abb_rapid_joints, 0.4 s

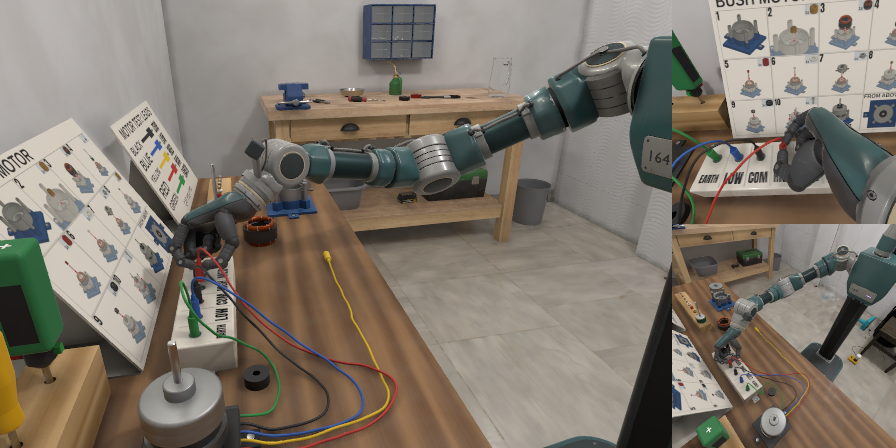R joints 53 30 -35 64 48 -49 50, 778 -192 890, 28 57 -77, 91 -41 2, 1, tips 18 35 106, 19 58 108, 7 45 62, -10 43 56, -22 42 51. Torso joints 646. Base. Camera 773 449 1222, -29 -88 -38, -95 32 -1
MoveAbsJ [53.3,30.2,-35.2,63.7,48.1,-48.7,50.4], vmax, fine, tool0;
g_MoveTo 0.8;
Set_thumb [18.2,35.5,106.1];
Set_index [19.3,57.6,107.8];
Set_middle [6.8,44.9,62.1];
Set_ring [-9.9,43.4,55.9];
Set_little [-22.0,41.7,50.8];
Set_torso [646.2];
Set_base [0.0,0.0,0.0];

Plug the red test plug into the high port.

MoveAbsJ [52.9,30.2,-35.2,63.7,48.1,-48.4,50.4], vmax, fine, tool0;
g_MoveTo 0.0;
Set_thumb [19.1,45.5,101.1];
Set_index [20.3,47.7,101.7];
Set_middle [6.8,44.9,62.2];
Set_ring [-9.9,43.5,55.9];
Set_little [-21.6,41.7,50.9];
